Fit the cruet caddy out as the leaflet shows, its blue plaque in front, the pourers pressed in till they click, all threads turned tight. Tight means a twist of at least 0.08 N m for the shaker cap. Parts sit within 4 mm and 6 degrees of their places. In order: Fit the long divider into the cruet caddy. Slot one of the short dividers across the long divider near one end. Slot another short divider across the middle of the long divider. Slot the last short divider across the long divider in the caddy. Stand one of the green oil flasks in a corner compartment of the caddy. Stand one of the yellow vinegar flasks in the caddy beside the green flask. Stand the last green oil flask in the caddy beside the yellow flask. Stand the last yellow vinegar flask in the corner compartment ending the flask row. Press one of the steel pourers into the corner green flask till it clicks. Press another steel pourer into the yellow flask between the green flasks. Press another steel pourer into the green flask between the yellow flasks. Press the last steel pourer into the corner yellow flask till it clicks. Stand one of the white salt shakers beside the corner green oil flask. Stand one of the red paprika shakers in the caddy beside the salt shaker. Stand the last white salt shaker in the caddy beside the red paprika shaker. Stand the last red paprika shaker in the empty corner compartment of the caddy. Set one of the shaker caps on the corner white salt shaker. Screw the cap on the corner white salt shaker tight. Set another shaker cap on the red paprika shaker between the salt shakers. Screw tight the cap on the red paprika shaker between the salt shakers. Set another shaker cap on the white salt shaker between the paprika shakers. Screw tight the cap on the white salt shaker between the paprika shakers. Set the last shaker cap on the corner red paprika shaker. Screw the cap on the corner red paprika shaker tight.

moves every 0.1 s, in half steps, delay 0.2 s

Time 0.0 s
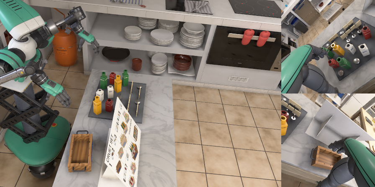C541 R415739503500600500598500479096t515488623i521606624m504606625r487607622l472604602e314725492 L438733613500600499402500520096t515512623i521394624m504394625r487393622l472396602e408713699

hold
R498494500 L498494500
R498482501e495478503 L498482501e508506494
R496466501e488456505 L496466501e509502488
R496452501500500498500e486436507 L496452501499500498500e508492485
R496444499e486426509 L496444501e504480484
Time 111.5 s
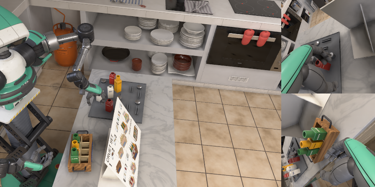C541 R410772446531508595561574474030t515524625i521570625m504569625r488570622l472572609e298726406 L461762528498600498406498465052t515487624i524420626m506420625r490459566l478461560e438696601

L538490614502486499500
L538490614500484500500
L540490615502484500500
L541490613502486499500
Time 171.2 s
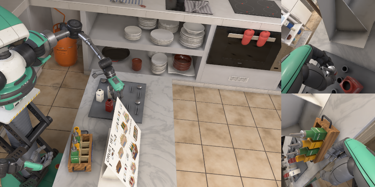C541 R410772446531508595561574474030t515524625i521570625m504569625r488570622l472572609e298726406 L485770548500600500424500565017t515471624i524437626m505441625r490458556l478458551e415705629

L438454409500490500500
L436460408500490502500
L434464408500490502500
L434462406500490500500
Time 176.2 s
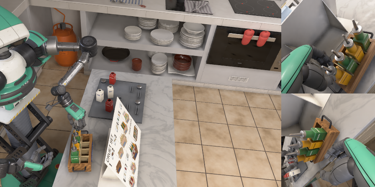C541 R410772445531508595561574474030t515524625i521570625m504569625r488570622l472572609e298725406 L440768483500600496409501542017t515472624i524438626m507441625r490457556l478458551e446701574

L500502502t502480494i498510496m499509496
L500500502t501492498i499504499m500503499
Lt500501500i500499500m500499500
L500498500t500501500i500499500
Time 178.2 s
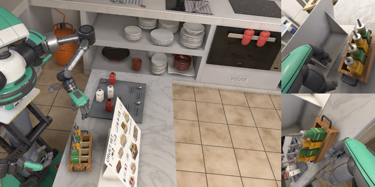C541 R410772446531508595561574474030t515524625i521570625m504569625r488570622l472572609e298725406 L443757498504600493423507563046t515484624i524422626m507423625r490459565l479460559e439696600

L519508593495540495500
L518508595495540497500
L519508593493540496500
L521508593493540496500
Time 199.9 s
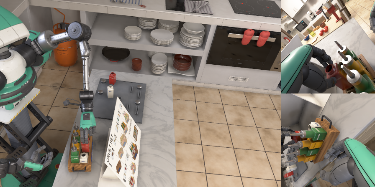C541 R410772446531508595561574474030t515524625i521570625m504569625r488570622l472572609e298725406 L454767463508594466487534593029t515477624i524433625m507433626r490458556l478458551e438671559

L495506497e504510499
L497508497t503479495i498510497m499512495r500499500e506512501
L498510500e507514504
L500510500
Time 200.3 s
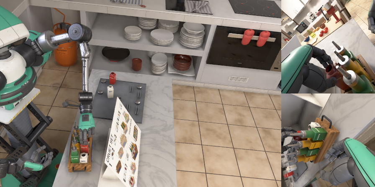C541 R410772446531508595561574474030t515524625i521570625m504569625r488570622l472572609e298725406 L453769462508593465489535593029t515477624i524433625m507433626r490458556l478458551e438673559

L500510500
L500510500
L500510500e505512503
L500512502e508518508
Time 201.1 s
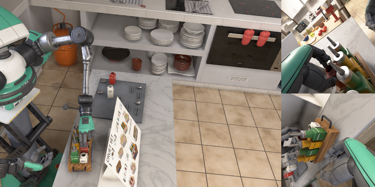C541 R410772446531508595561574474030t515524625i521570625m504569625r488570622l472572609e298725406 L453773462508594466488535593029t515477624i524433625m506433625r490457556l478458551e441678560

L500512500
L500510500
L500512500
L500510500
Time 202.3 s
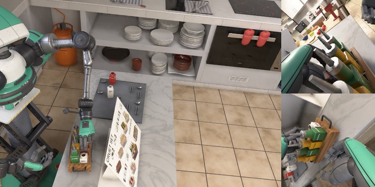C541 R410772446531508595561574474030t515524625i521570625m504569625r488570622l472572609e298725406 L453781462509593465489536593029t515477624i524433625m506433625r490457556l478458551e443685560

hold
Lt502481495i499509498m500511496
L500500500t501491498i499504499m500505498
L500498500t500501500i500499500m500499500
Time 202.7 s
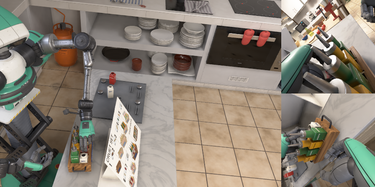C541 R410772446531508595561574474030t515524625i521570625m504569625r488570622l472572609e298725406 L453782462509593465488536593029t515477624i524433625m506433625r490457556l478458551e443686560

hold
Lt500502500i500499500m500498500
Lt500502500i500498500m500497500
Lt500504500i500496500m500496500
L500498500i500495500m500495500r500502504l501502502
Lt500501500l501503503
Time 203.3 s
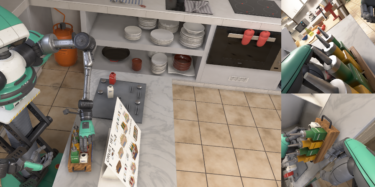C541 R410772446531508595561574474030t515524625i521570625m504569625r488570622l472572609e298725406 L453782462509593465488536593034t515480624i524431626m507431625r490457556l478458551e443686560

L501480506r500502507l500501504
L502446517r500500504l500501503
L508430543500498500500t500502500i500497500m500497500r500500502
L514440579r500500502l501500502
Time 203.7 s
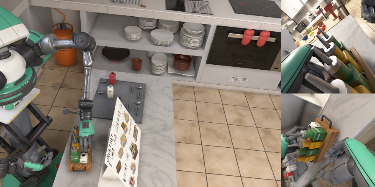C541 R410772446531508595561574474030t515524625i521570625m504569625r488570622l472572609e298725406 L453781462509593465488536593041t515482624i524426626m507426626r490459560l478461554e443685560

L519464608501498502500r500500502l501500502
L523478619501498502500r500500502
L522488621501498502500r500500502l500500502
L520494620500498502500
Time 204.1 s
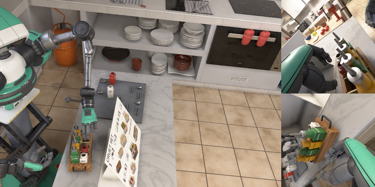C541 R410772445531508595562574474030t515524625i521570625m504569625r488570622l472572609e298725406 L456769476509593465487536592045t514483624i524423626m507423626r490459564l479461557e441678577

L520496620501498502500r500501501l500500502e438606664
L522496623501496502500e420602645
L524494623e408580616
L522498623501498502500e408560591
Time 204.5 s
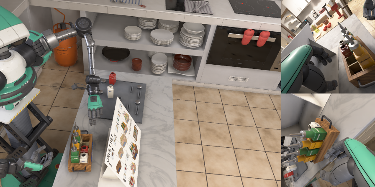C541 R410772446531508595561574474030t515524625i521570625m504569625r488570622l472572609e298725406 L460767499509593465485536592046t514484624i524423626m507423626r490459566l478461559e433691609

L524496621e413536572
L522496621501498502500
L522496621
L522496621501498502500
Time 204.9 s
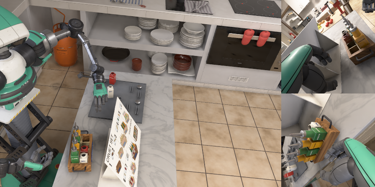C541 R410772446531508595561574474030t515524625i521570625m504569625r488570622l472572609e298725406 L465766524509594466483535592046t514484624i524423626m507423626r490460566l478461560e415704629

L524496621501496502500
L524496621
L524496623
L524498623501498502500e463510510
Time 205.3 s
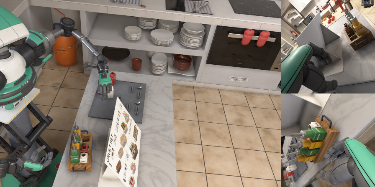C541 R410772446531508595561574474030t515524625i521570625m504569625r488570622l472572609e298725406 L469765548509594466481535592046t514484624i524423626m507423626r490460566l478461560e401706637

L524504621e474514506
L525510619501496502500e485510505
L520528604
L514550577
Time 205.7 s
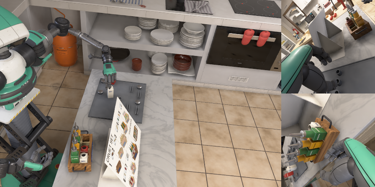C541 R410772446531508595561574474030t515524625i521570625m504569625r488570622l472572609e298725406 L474765572509594467479534592046t514484624i524423626m507423626r490460566l478461560e393708640

L508550543
L504532519
hold
hold
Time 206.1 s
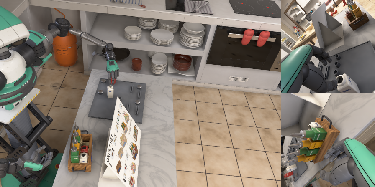C541 R410772446531508595561574474030t515524625i521570625m504569625r488570622l472572609e298725406 L477772588508594467478534591046t514484624i524423626m507423626r490460566l478461560e394709639

hold
L500520502
L499540504
L499552504
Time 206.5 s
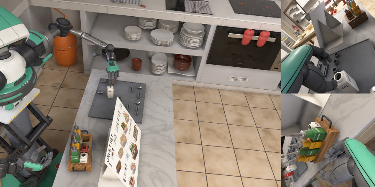C541 R410772446531508595561574474030t515524625i521570625m504569625r488570622l472572609e298725406 L477774588508594467478534592046t514484624i524423626m507423626r490460566l478461560e394709639

L500546502
L500528500
hold
hold
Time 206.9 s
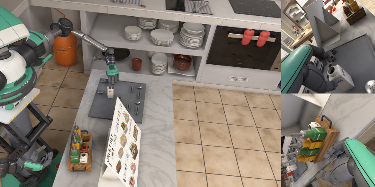C541 R410772446531508595561574474030t515524625i521570625m504569625r488570622l472572609e298725406 L477782589508594467478534592046t514484624i524423626m507423626r490460566l478461560e398708638

Lt501497500i500503500m500503500
L500500500t501495500i500505500m500506500
Lt500495500i500506500
Lt500495500i500506500m500506500
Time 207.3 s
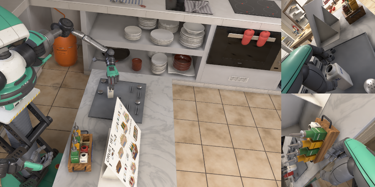C541 R410772446531508595561574474030t515524625i521570625m504569625r488570622l472572609e298725406 L477783589508594468478533592045t515483624i524423626m507423626r490460566l478461560e398708638

Lt500496500i500506500m500506500
Lt500496500i500506500m500506500
Lt500501500i500501500m500506500
Lm500506500
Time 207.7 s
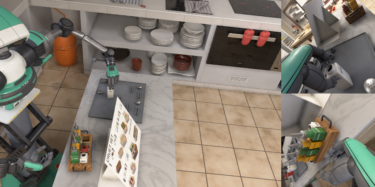C541 R410772446531508595561574474030t515524625i521570625m504569625r488570622l472572609e298725406 L477784589508594468478533592032t515478625i524431626m507431626r490460566l478461560e398708638

Lt500496499i500503499m500502499
Lt501487498i499507499m499504498r500500499l501500499
L500502502t501481496i499510498m499508496r500500497l501500497
Lt502477494i498511497m499511495
Lr500500497l501500497
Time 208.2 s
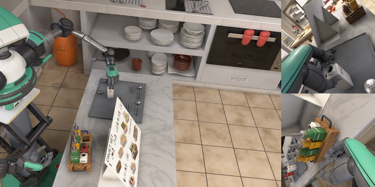C541 R410772446531508595561574474030t515524625i521570625m504569625r488570622l472572609e298725406 L477783589509594467478534592030t515479625i524433625m507434626r490460566l479461560e398708638

Lm500512495r500500497l501500497
Li499511497
Lr500500497l500500498
Lr500499497l500500498
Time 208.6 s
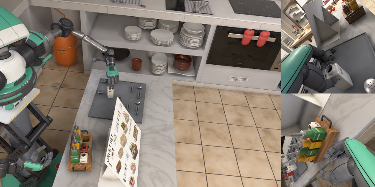C541 R410772446531508595561574474030t515524625i521570625m504569625r488570622l472572609e298725406 L477783589509594468478534592028t515477624i523434626m506433626r490460562l479461556e398708638

hold
L499484494r500499498l500499498
L496456483
L492438457
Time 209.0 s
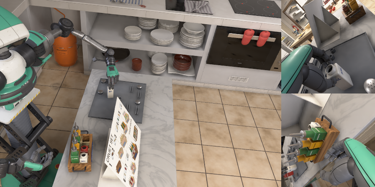C541 R410772446531508595561574474030t515524625i521570625m504569625r488570622l472572609e298725406 L477783589508594468478533592028t515477624i524434626m507433626r490460558l479461553e398708638

L485442424498502500500r500499499l500499499
L481454401498504500500
L479466392500504500500
L477474390r499499499l500499499
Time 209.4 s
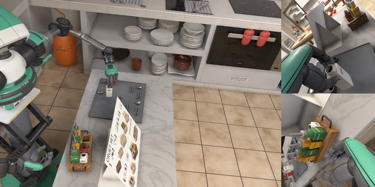C541 R410772446531508595561574474030t515524625i521570625m504569625r488570622l472572609e298725406 L475773579508594467479534592028t514477624i524434626m507433626r490459557l478459552e394708639

L478480388500502500500
L478482388498504500500
L477482390
L477480390499502498500
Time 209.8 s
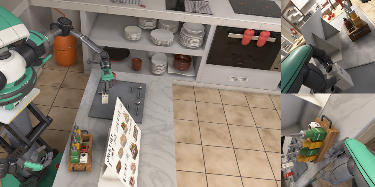C541 R410772446531508595561574474030t515524625i521570625m504569625r488570622l472572609e298725406 L470768556508594468480533592028t514477624i524434626m507433626r490458556l478458551e397707638

L477480390500502498500
L477482390500502498500e563486468
L477482390e567478463
L479482390499502498500e571474451
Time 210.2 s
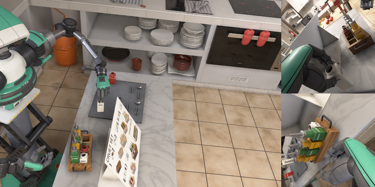C541 R410772446531508595561574474030t515524625i521570625m504569625r488570622l472572609e298725406 L466765534507594467482533593028t514477624i524434626m507433626r490458556l478458551e406706634

L477484390499504498500e576470442
L479482390e574464431
L479482390500502498500e572462425
L479484390e569474418
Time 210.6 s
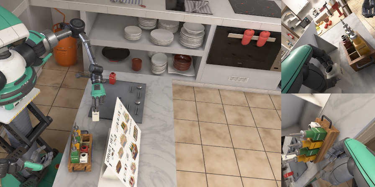C541 R410772446531508595561574474030t515524625i521569625m504569625r488570622l472572609e298725406 L461762512507594467485534593028t514477624i524434626m507433626r490458556l478458551e420701625

L480486388500502500500
L482494389498502500500t504478495i498512497m499512496r500499500
L481510392499502498500
L486526414
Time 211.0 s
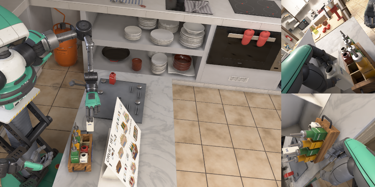C541 R410772446531508595561574474030t515524625i521570625m504569625r488570622l472572609e298725406 L456759489507594467487534593028t514477624i524434626m507433626r490458556l478458551e434695609

L493540451
L500540484
L504522499
L503506503
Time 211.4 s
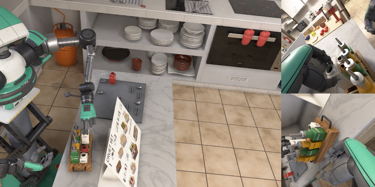C541 R410772445531508595561574474030t515524625i521570625m504569625r488570622l472572609e298725406 L453765474507594467488534593028t516478625i524435626m507434626r490457556l478458550e442700594

hold
hold
hold
hold
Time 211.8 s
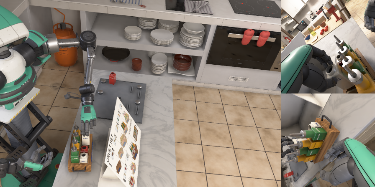C541 R410772446531508595561574474030t515524625i521570625m504569625r488570622l472572609e298725406 L453766475507594466488534593028t516478625i524435626m507434626r490457556l478458550e442703593

hold
L501498502
Lt502478494i498511496m499510496
hold
hold
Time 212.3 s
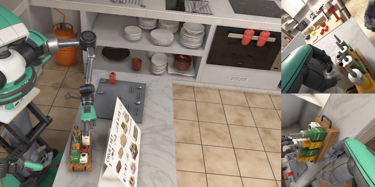C541 R410772446531508595561574474030t515524625i521570625m504569625r488570622l472572609e298725406 L454766475507594467487534593028t516478625i524435626m507434626r490457556l478458550e442703593

L498500500500502500500
L497504497500504498500
L495504495500504498500
L495506495500506498500
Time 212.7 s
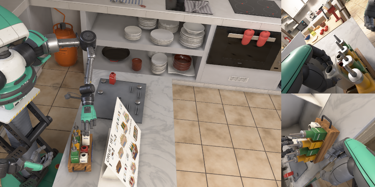C541 R410772446531508595561574474030t515524625i521570625m504569625r488570622l472572609e298725406 L454767475507594467488534593028t515478625i523434625m506434626r490457556l478458550e442703593

L495506497500506498500
L495506497501506496500
L495506497
L496508499t501478494
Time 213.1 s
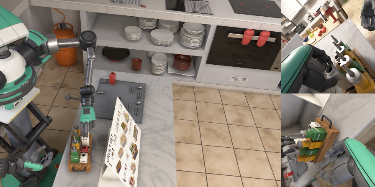C541 R410772446531508595561574474030t515524625i521570625m504569625r488570622l472572609e298725406 L453768474508594467492534594028t515478625i523434625m506434626r490457556l478458550e442702592

L498510500
L500510500
L500510500
L500510500
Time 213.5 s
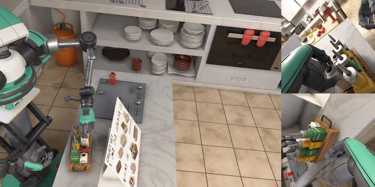C541 R410772446531508595561574474030t515524625i521570625m504569625r488570622l472572609e298725406 L452770473508594467494534594028t514478625i523434625m506434626r490457556l478458550e443704591

L500510500
L500510500
L500512502
L500512502
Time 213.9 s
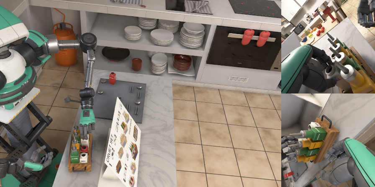C541 R410772446531508595561574474030t515524625i521570625m504569625r488570622l472572609e298725406 L452772473508594467494534594028t514478625i523434625m506434626r490457556l478458550e443705591

L500510500
L500510500
L498512500
L500512500
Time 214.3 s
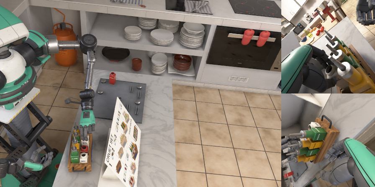C541 R410772446531508595561574474030t515524625i521570625m504569625r488570622l472572609e298725406 L452775473508594467493534594028t514478625i523434625m506434626r490457556l478458550e443707591

L500510500
L500510500
L500512502
L500512502
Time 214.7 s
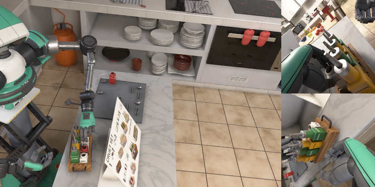C541 R410772446531508595561574474030t515524625i521570625m504569625r488570622l472572609e298725406 L452777473508594467494534594028t514478625i523435625m506434626r490457556l478458550e443709590

L500510500
L500510500
L500510500
L500510500
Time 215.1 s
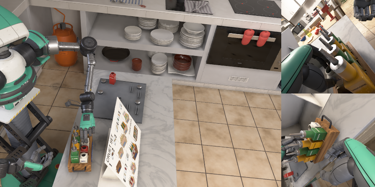C541 R410772446531508595561574474030t515524625i521570625m504569625r488570622l472572609e298725406 L452780473508594467493534594028t514478625i523435625m506434626r490457556l478458550e442711590

L500508500
hold
hold
hold
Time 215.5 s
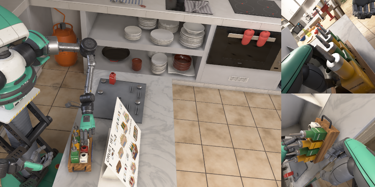C541 R410772446531508595561574474030t515524625i521570625m504569625r488570622l472572609e298725406 L452782473508594467494534594028t514478625i523434625m506434626r490457556l478458550e442713590

hold
Lt502483496i499508498m500508497
Lt501494499i500503499m500503499
L500498500t500501500i500499500m500499500
L500496500t500501500i500499500m500499500
Lt500502500i500499500m500498500
Lt500502500i500498500m500497500
Lt500505500i500494500m500493500r500501501l500501501
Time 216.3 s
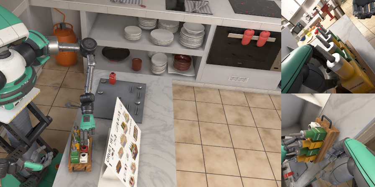C541 R410772446531508595561574474030t515524625i521570625m504569625r488570622l472572609e298725406 L452781473508594467493534594032t514480625i524432626m507433626r490457556l478458550e442713590

Lt500503500i500494500m500493500r500500503l501503503
Lt501500500r500501504l500501504
Lr500502507l501501503
Lt501498500m500500499l501500505
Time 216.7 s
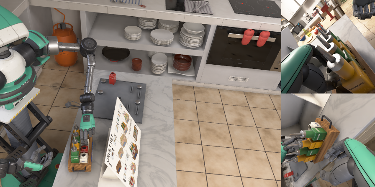C541 R410772446531508595561574474030t515524625i521570625m504569625r488570622l472572609e298725406 L452781473508594467493534594042t514483625i524427626m507426626r490458558l478460552e442713590

L498500500r500501505
Lr500500502l500500504
Lr500500502
Lr500500501
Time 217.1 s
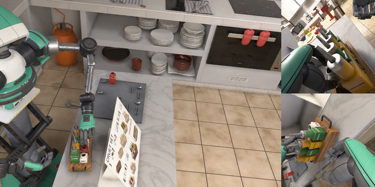C541 R410772446531508595561574474030t515524625i521570625m504569625r488570622l472572609e298725406 L452781473508594467493534594041t515481625i524426626m507425625r490460565l479461558e442713590

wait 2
L502466509500496500500
L503434523500492500500t500502500i500497500m500498500
L507428555500484500500m500497500e479468563
L512452587500480502500
